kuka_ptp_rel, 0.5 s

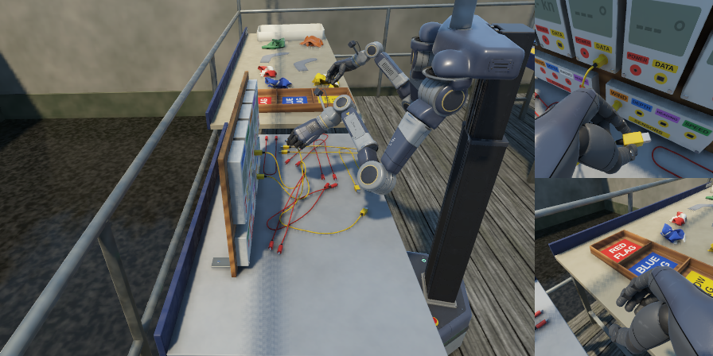R joints 89 38 -47 109 46 -79 42, 456 -465 247, 49 37 -79, 64 -77 4, 26, tips 15 26 124, 21 67 126, 4 67 125, -12 68 122, -28 70 109. L joints 24 37 -72 105 -14 -94 118, 543 75 175, 56 -34 -76, -55 -84 -3, 6, tips 15 -30 124, 16 -56 126, 7 -45 63, -10 -43 56, -22 -41 51. Torso joints 614. Base. Camera 299 1327 809, 22 -82 -53, -97 -24 -3

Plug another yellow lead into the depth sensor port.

R: GRIP(25.5)
L: PTP_REL {A1 -15.64, A2 1.49, A3 5.92, A4 -13.63, A5 -6.15, A6 -13.16, A7 18.44}
L: GRIP(0.0)
